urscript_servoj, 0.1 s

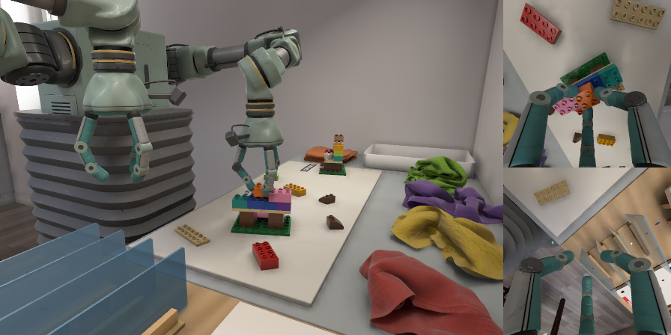R joints 114 59 -109 135 -111 99 -67, 352 -261 190, 0 0 -100, 33 -94 0, 47, tips 0 -31 147, 27 16 147, -27 16 147. L joints 98 11 -107 97 -112 88 -102, 468 -3 109, 2 1 -100, -95 -32 -2, 29, tips 0 20 145, 21 -11 146, -21 -11 146. Torso joints 357. Base. Camera 758 -608 317, -45 86 -24, 89 46 0
servoj([1.9919, 1.0273, -1.9086, 2.3501, -1.9335, 1.7363, -1.1702]) # right
rq_move(171) # right
set_thumb([0.000, -0.031, 0.147]) # right
set_index([0.027, 0.016, 0.147]) # right
set_middle([-0.027, 0.016, 0.147]) # right
servoj([1.7033, 0.1982, -1.8616, 1.7016, -1.9526, 1.5437, -1.7887]) # left
rq_move(204) # left
set_thumb([0.000, 0.020, 0.145]) # left
set_index([0.021, -0.011, 0.146]) # left
set_middle([-0.021, -0.011, 0.146]) # left
set_torso([0.357])
set_base([0.000, 0.000, 0.0000])

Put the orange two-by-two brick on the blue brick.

rq_move(172) # right
set_thumb([0.000, -0.031, 0.146]) # right
servoj([1.6993, 0.1992, -1.8642, 1.7012, -1.9554, 1.5404, -1.7880]) # left
rq_move(230) # left
set_thumb([0.000, 0.008, 0.139]) # left
set_index([0.000, -0.002, 0.135]) # left
set_middle([-0.001, -0.002, 0.136]) # left
set_base([0.000, 0.000, 0.0001])
